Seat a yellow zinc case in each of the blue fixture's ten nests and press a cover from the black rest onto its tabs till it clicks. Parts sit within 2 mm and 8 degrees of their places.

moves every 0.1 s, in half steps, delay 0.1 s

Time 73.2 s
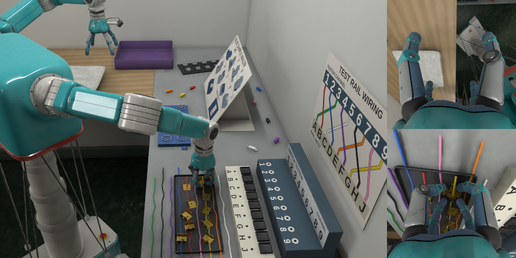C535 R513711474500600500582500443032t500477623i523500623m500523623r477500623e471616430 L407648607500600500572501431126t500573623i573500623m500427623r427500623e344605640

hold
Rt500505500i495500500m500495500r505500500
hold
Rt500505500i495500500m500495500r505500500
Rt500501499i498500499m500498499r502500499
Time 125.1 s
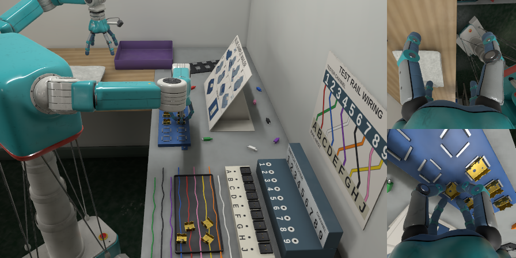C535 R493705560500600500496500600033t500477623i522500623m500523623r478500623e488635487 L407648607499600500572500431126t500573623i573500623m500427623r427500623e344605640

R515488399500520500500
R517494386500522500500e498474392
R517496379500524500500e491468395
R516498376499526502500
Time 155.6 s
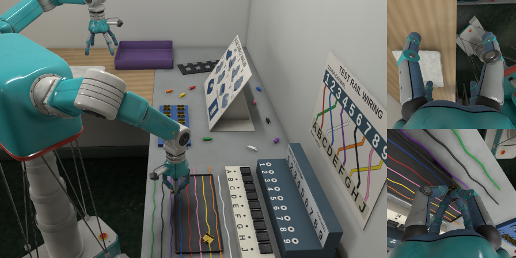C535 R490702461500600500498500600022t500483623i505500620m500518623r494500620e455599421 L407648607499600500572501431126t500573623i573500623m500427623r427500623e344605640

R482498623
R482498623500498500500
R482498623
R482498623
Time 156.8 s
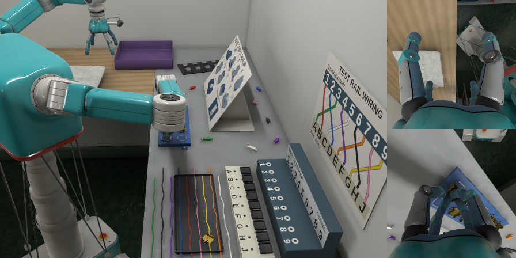C535 R479704533500600500494500600022t500483623i505500620m500518623r494500620e487635462 L407648607500600500572501431126t500573623i573500623m500427623r427500623e344605640

R498512503
R499504497500500500500
hold
hold
R498498499
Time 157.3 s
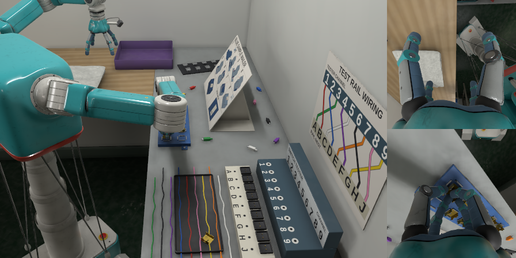C535 R479706534500600500494500600022t500483623i505500620m500518623r494500620e487636463 L407648607499600500572501431126t500573623i573500623m500427623r427500623e344605640

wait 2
R498502499
R498508499
R498510499500502500500
R498506499
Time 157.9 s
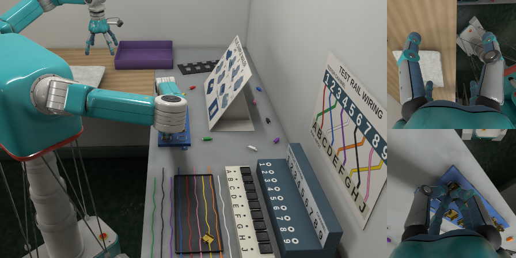C535 R479707534500600500494500600022t500483623i505500620m500518623r494500620e487637463 L407648607499600500572501431126t500573623i573500623m500427623r427500623e344605640

R498504499
R498502499
hold
hold
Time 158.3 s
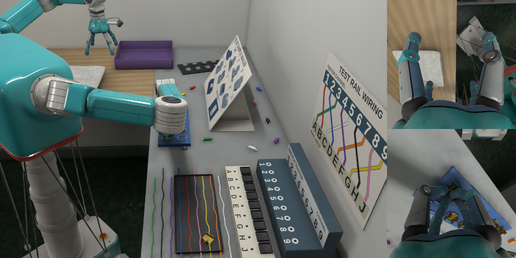C535 R479708534500600500495500600022t500482623i505500620m500518623r494500620e487637464 L407648607499600500572501431126t500573623i573500623m500427623r427500623e344605640

Rt500502499i499500499m500496498r501500499
Rt500501500i499500500m500500501r501500500
Rt500499500i502500500m500502500r498500500
Rt500497500i503500500m500503500r497500500
Rt500496500i504500500m500504500r496500500
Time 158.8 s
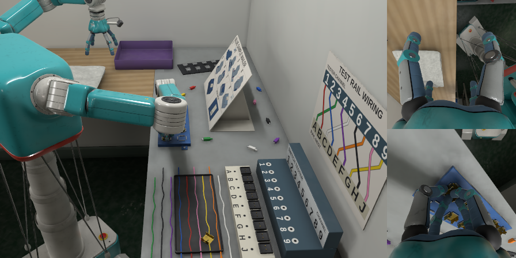C535 R479708534500600500495500600025t500481623i506500620m500519623r493500620e487637463 L407648607500600500572501431126t500573623i573500623m500427623r427500623e344605640

Rt500495500i511500501m500506500r489500501
Rt500498500i512500502m500503500r488500502
R498498499i511500502m500501500r489500502
Rt500501500i507500502r493500502
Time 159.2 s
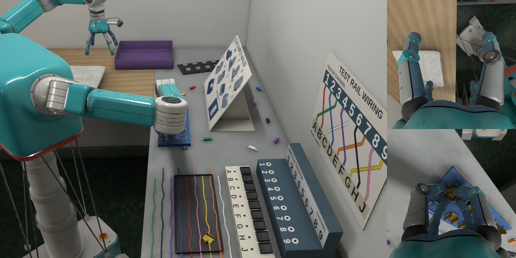C535 R479709534500600500495500600034t500476623i515500621m500523623r485500621e487637464 L407648607499600500572501431126t500573623i573500623m500427623r427500623e344605640

Ri504500501
R498490499r498500501
R499478497i503500501
R505470482500502500500r499500500
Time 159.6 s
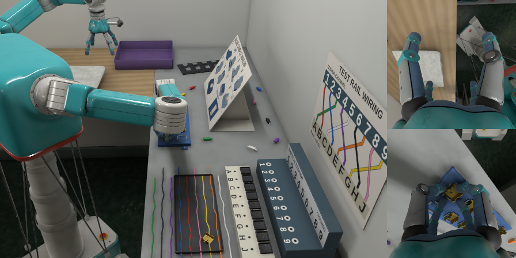C535 R479708534500600500495500600032t500477623i521500623m500523623r478500623e487636463 L407648607499600500572501431126t500573623i573500623m500427623r427500623e344605640

R511472455500510500500i501500500
R520480424500516500500
R527488400500516500500
R531494386500518500500
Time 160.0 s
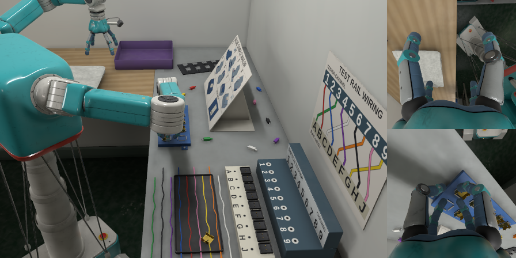C535 R483703522500600500503500600032t500477623i523500623m500523623r478500623e483629449 L407648607499600500572501431126t500573623i573500623m500427623r427500623e344605640

R532496382500518500500
R533498380500520500500
R534498378500520500500
R534496378500520500500
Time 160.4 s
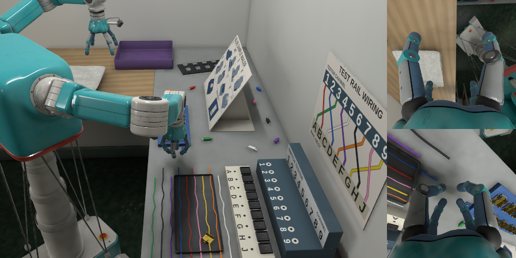C535 R491703496500600500518500598032t500477623i523500623m500523623r478500623e471615431 L407648607499600500572501431126t500573623i573500623m500427623r427500623e344605640

R534496378500522500500
R534498378498522499500
R534498378500520500500
R534496378500520500500
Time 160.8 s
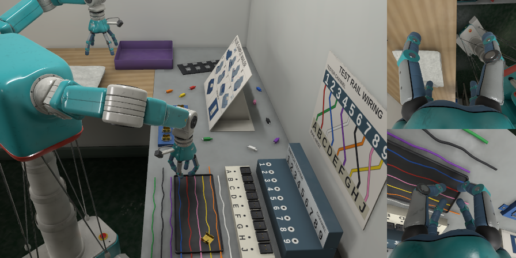C535 R499703469500600500534500594032t500477623i523500623m500523623r478500623e461604424 L407648607499600500572501431126t500573623i573500623m500427623r427500623e344605640

R534496378500522500500
R533498380500520500500
R536498379500518500500
R534498383498518499500
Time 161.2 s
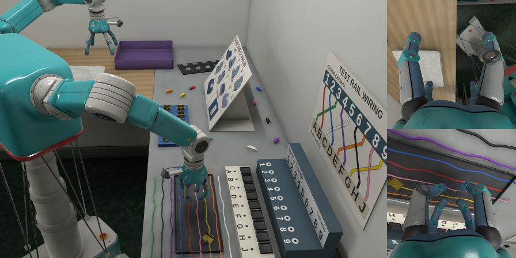C535 R507703442500600500548500588032t500477623i523500623m500523623r478500623e457600422 L407648607500600500572501431126t500573623i573500623m500427623r427500623e344605640

R532498389498518499500
R526504404500516500500
R520512427500512500500
R511518455500508500500
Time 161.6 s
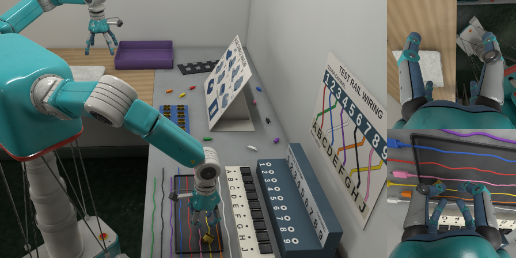C535 R514704419500600500559500581032t500477623i523500623m500523623r478500623e459604422 L407648607500600500572500431126t500573623i573500623m500427623r427500623e344605640

R503518481
R501510496498502499500
R498504499
hold
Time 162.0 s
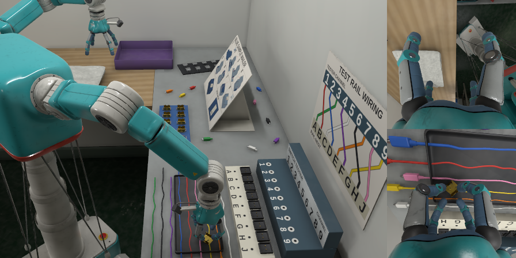C535 R515707415500600500561500579032t500477623i523500623m500523623r478500623e460606422 L407648607500600500572501431126t500573623i573500623m500427623r427500623e344605640

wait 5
R500498500
hold
hold
R500510500500498500500
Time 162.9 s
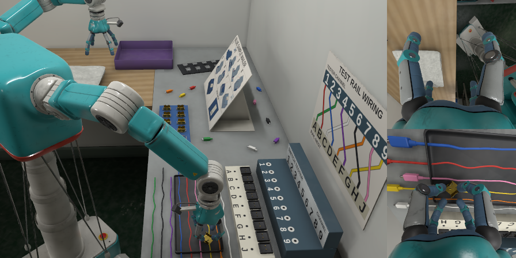C535 R515707415500600500561500579032t500477623i523500623m500523623r478500623e460606422 L407648607500600500572501431126t500573623i573500623m500427623r427500623e344605640

R500522500
R501520498
R501512498
hold
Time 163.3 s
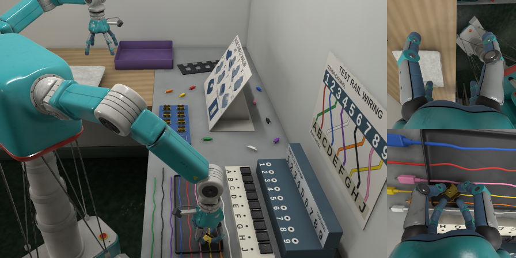C535 R515711415500600500561500579032t500477623i523500623m500523623r478500623e462609423 L407648607499600500572501431126t500573623i573500623m500427623r427500623e344605640

hold
hold
Rt500505500i496500500m500496500r505500500
hold
Rt500505500i496500500m500496500r505500500
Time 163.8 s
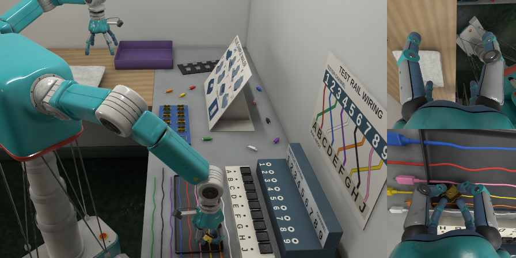C535 R515712415500600500561500579026t500481623i520500623m500521623r480500623e462609423 L407648607499600500572501431126t500573623i573500623m500427623r427500623e344605640

Rt500504500i496500500m500496500r504500500
Rt500501500i498500500m500499500r501500500
Rt500503498i496500498m500495498r505500498
Rt500506497i493500497m500491496r507500496
Ri494500497m500492496
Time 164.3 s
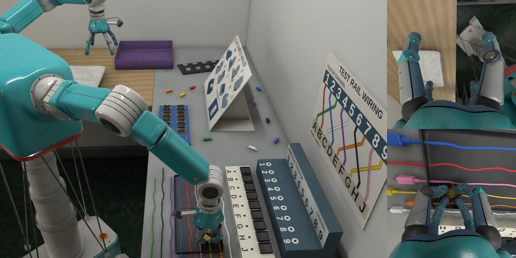C535 R515712415500600500561500579023t500483623i516500622m500519623r485500622e462609423 L407648607500600500572501431126t500573623i573500623m500427623r427500623e344605640

R498490499i495500498m500491497r505500498
R498478499t500506498i498500499m500492497
R498464511500496500500r501500500
R494452530502490501500
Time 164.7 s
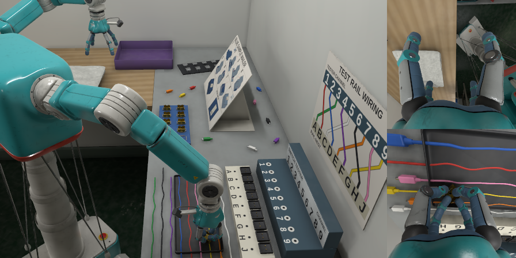C535 R515710415500600500561500579022t500483623i511500620m500519623r491500619e461607423 L407648607499600500572501431126t500573623i573500623m500427623r427500623e344605640

R488456557502486501500
R483476590500482500500
R480492612500482500500e494492498
R479496621500482500500e503504499
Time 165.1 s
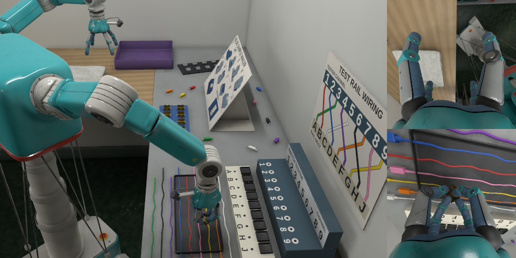C535 R512702431500600500551500586022t500483623i511500620m500519623r491500619e457601422 L407648607499600500572501431126t500573623i573500623m500427623r427500623e344605640

R479498624500480500500
R479500624499480502500
R479498624502480501500
R479498624502478501500
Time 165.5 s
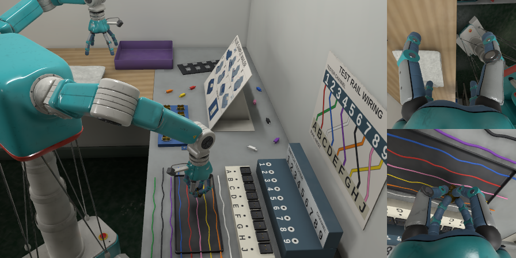C535 R508702455500600499539501592022t500483623i511500620m500519623r491500619e460604423 L407648607499600500572501431126t500573623i573500623m500427623r427500623e344605640

R478498622500478500500
R478498622500480500500
R479498624502480501500
R479498624500480500500
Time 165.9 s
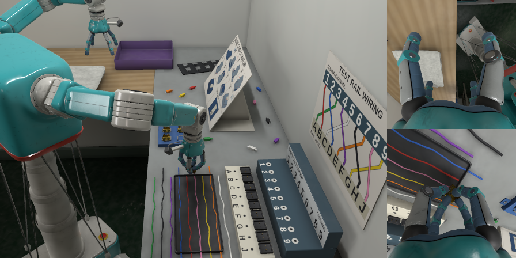C535 R503702486500600500522500598022t500483623i511500620m500519623r491500619e472616432 L407648607500600500572501431126t500573623i573500623m500427623r427500623e344605640

R478498625500480500500e556552571
R478498622500480500500
R480498619501480498500
R480500612503482499500
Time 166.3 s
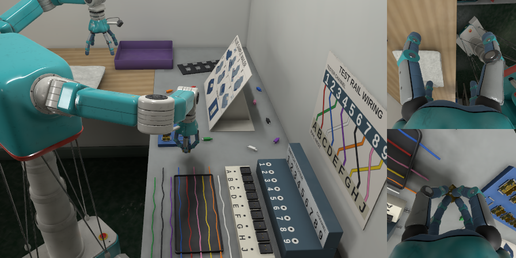C535 R498702514500600499506501600022t500483623i511500620m500519623r491500619e483627449 L407648607500600500572501431126t500573623i573500623m500427623r427500623e344605640

R483502597502484501500
R486508575500488500500
R491512549500492500500
R495514521
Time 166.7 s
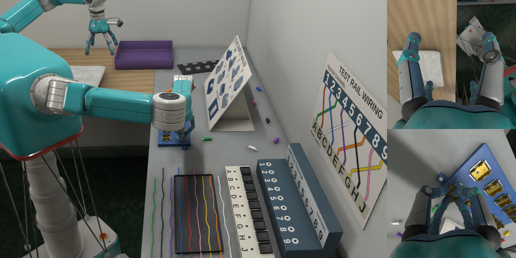C535 R494703534500600500495500600022t500483623i511500620m500519623r491500619e487634464 L407648607500600500572501431126t500573623i573500623m500427623r427500623e344605640

R498510503
R498504499501500498500
hold
hold
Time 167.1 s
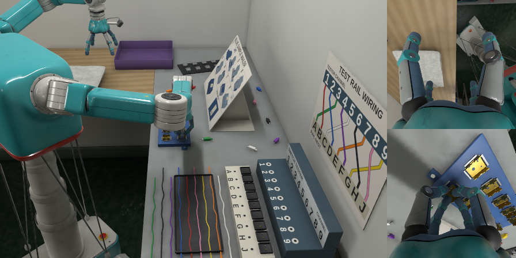C535 R494706535500600500494500600022t500483623i511500620m500519623r491500619e487635465 L407648607499600500572501431126t500573623i573500623m500427623r427500623e344605640

hold
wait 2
R501502496500498500500
R502508494
R501510496
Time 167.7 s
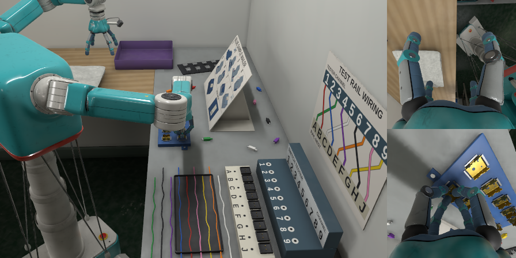C535 R494706535500600500493500600022t500483623i511500620m500519623r491500619e487636464 L407648607499600500572501431126t500573623i573500623m500427623r427500623e344605640

R498508499
R498506499
hold
R498500499
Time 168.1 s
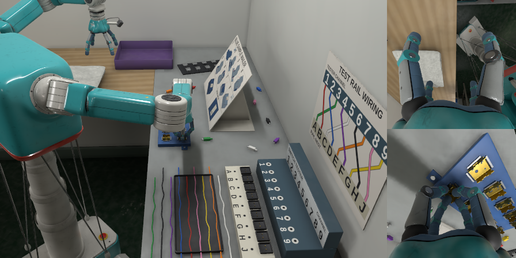C535 R494708535500600500493500600022t500483623i511500620m500519623r491500619e487636464 L407648607500600500572501431126t500573623i573500623m500427623r427500623e344605640

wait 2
Rt500504498m500494498
Rt500502499m500498499
Rt500499500i501500500m500501500r499500500
Rt500498500i502500500m500502500r498500500
Rt500497500i504500500m500503500r496500500
Rt500496500i505500501m500504500r495500501
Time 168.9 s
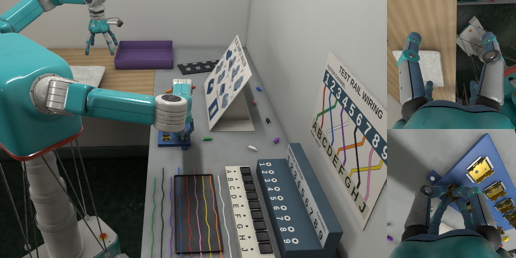C535 R494709535500600500493500600026t500481623i512500620m500520623r490500619e487636464 L407648607499600500572501431126t500573623i573500623m500427623r427500623e344605640

R498498499t500496500m500503500r494500501
Ri506500502m500501500r493500502
R498494499i506500502r493500502
R498482499i505500502r494500502
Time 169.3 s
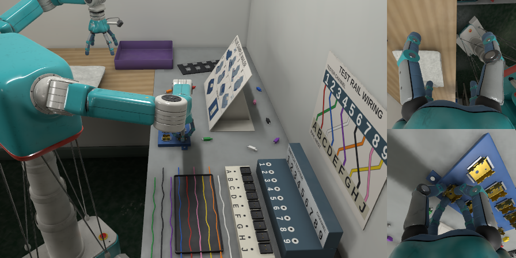C535 R494709535500600500493500600033t500477623i517500621m500523623r483500621e487636464 L407648607499600500572501431126t500573623i573500623m500427623r427500623e344605640

R500466500i504500502r496500502
R501440498
R504418498
R527404499r499500500
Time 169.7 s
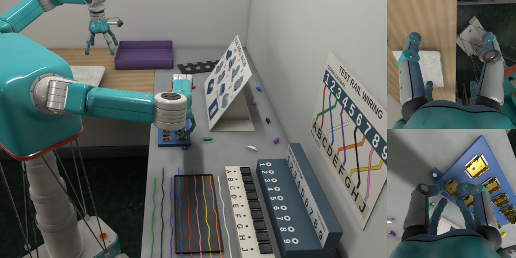C535 R494699535500600500493500600033t500477623i522500623m500523623r478500623e487631463 L407648607499600500572501431126t500573623i573500623m500427623r427500623e344605640

R556400499e500458507
R584418501e503468521
R601442501e505484532
R591460501
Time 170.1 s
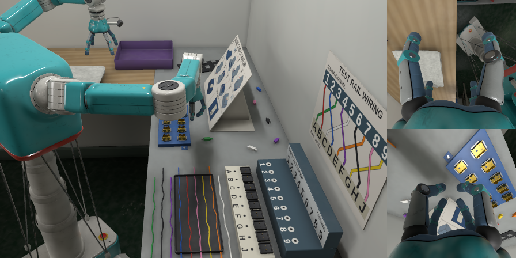C535 R509680535500600500493500600033t500477623i522500623m500523623r478500623e487624467 L407648607500600500572501431126t500573623i573500623m500427623r427500623e344605640

R572470500
R546480500
R524488500
R510492500
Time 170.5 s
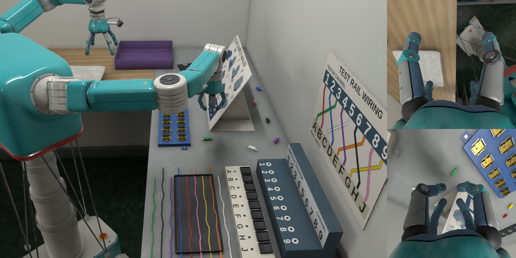C535 R523675536500600500493500600033t500477623i522500623m500523623r477500623e488624472 L407648607500600500572501431126t500573623i573500623m500427623r427500623e344605640

hold
R499498497500500500500
hold
R498498499
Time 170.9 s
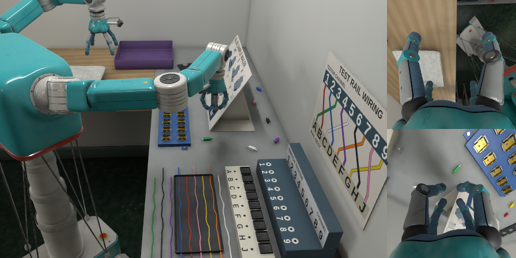C535 R524675536500600500493500600033t500477623i522500623m500523623r477500623e488624472 L407648607499600500572501431126t500573623i573500623m500427623r427500623e344605640

hold
hold
B501500495
B502500487
B502500477
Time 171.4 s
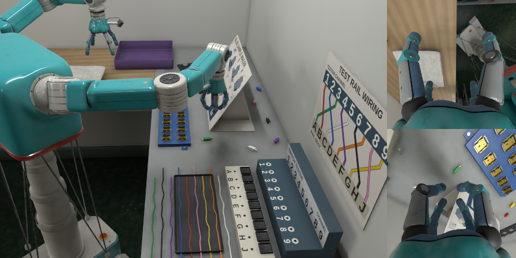C535 R524675534500600500495500600033t500477623i522500623m500523623r477500623e488624471 L409648607499600500571500430126t500573623i573500623m500427623r427500623e346605640

R499496494 B503499468
B505498461
L501498498 B506496455
R502500501 B507495448
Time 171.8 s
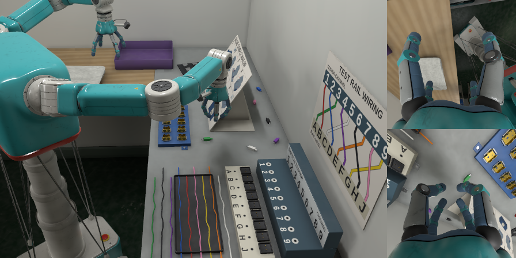C535 R525674518500600500505500600033t500477623i522500623m500523623r477500623e484624462 L417648602500600500564500423126t500573623i573500623m500427623r427500623e356605642

R499498497 L501498498 B509493443
R498498496 B509491443
B509488444
B509486441
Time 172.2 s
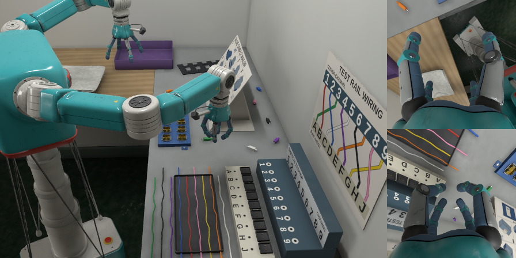C535 R523675482500600500528500596033t500477623i522500623m500523623r477500623e467624435 L439648590500600500543500410126t500573623i573500623m500427623r427500623e390605642

L499498497 B509483440
B508480443
B508477443
B508474444
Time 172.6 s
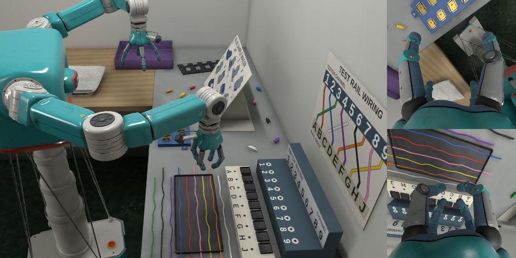C535 R512675447500600500551500586033t500477623i522500623m500523623r477500623e446624415 L456648572500600501520501402126t500573623i573500623m500427623r427500623e423605635

R501498498 B508472445
B507469447
B506466451
B506463456
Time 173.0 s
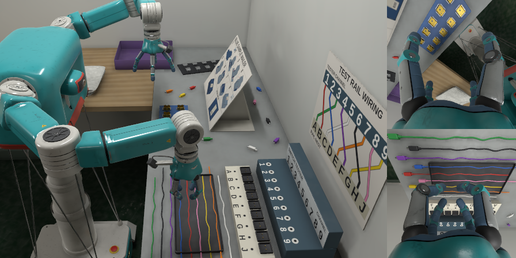C535 R495675418500600500569500572033t500477623i522500623m500523623r477500623e424624402 L470648553500600501497501400126t500573623i573500623m500427623r427500623e451605622

B506461462
B506458468
B506456475
B506454483
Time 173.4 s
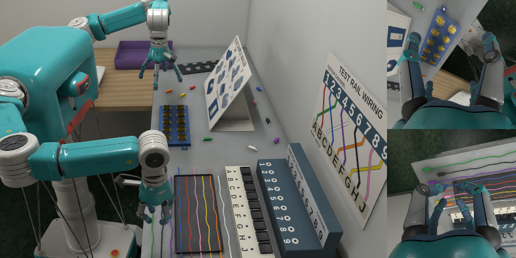C535 R480675401500600500580500560033t500477623i522500623m500523623r477500623e407624396 L475648538500600501482501402126t500573623i573500623m500427623r427500623e468605609

B507453484
R497494501 B507453482
B507451501
hold
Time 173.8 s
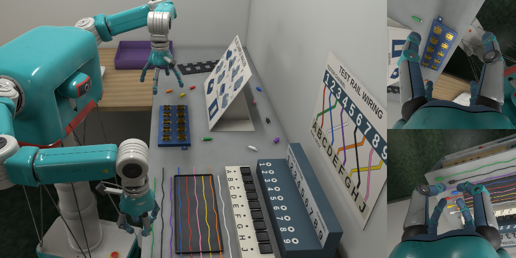C535 R473675395500600500583500555033t500477623i522500623m500523623r477500623e400624395 L477648531500600501476501403126t500573623i573500623m500427623r427500623e474605603

hold
hold
hold
hold
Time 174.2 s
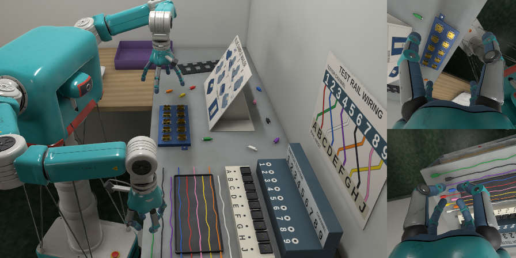C535 R476675397500600500582500557033t500477623i522500623m500523623r477500623e403624395 L477648534500600501478501402126t500573623i573500623m500427623r427500623e472605605

hold
R499498502
hold
hold
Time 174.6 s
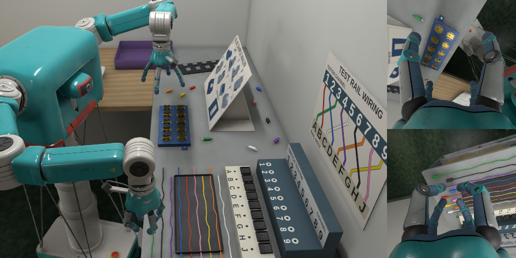C535 R475675396500600500582500557033t500477623i522500623m500523623r477500623e402624395 L477648533500600501477501403126t500573623i573500623m500427623r427500623e473605604

hold
B500500500
Li504500498r496500498
Li512500494r488500494
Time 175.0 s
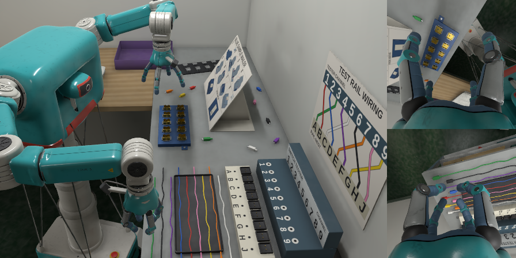C535 R471675394500600500584500555033t500477623i522500623m500523623r477500623e399624395 L476648532500600501475501403126t500573623i573500623m500427623r427500623e473605603

R508496510500498500500 L500496507500498500500i515500492r485500492
R515498510500498500500 L506500509i513500492r487500492
R500498500 L498498503i511500492r489500492
R487496494 L491494496i510500492r490500492
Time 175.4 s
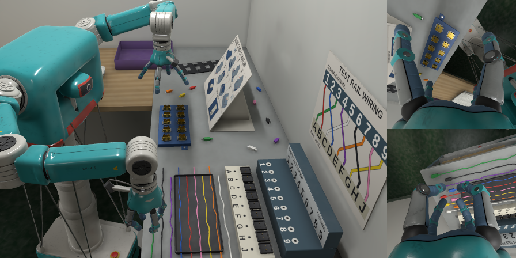C535 R476675397500600500582500557033t500477623i522500623m500523623r477500623e403624396 L477648534499600501478501403126t500573623i589500614m500427623r411500614e472605605

R489496495500502500500 L494496494i507500495
R496498499 L501500496500502500500i504500497r496500497
L502500501500500500500t500495500m500505500
L500500514500496500500t500488500m500512500
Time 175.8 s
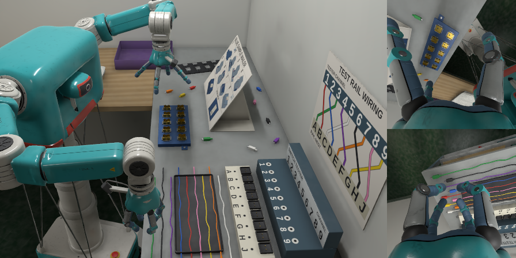C535 R475675396500600500582500557033t500477623i522500623m500523623r477500623e402624395 L477648533500600501477501403126t500571623i597500608m500429623r403500608e473605604

L500504532500492500500t500488500m500512500
L505514554498492499500t500490500m500511500
L510520574498490499500t500494500m500511500
L514526597500490500500t500495500m500511500
